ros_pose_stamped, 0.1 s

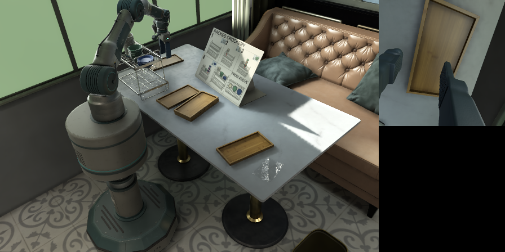R 633 422 830, -1 14 -99, 13 98 14, 64. Base. Camera -389 -1217 1717, 46 64 -62, 78 -63 -7
pose: {position: {x: 0.6333, y: 0.4225, z: 0.8298}, orientation: {x: -0.063, y: -0.996, z: -0.069, w: 0.010}}
gripper: {position: 0.0636}
base: {forward: 0.0000, left: 0.0000, turn_left: 0.000}

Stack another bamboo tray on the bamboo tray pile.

pose: {position: {x: 0.6374, y: 0.4498, z: 0.8167}, orientation: {x: -0.066, y: -0.996, z: -0.063, w: -0.006}}
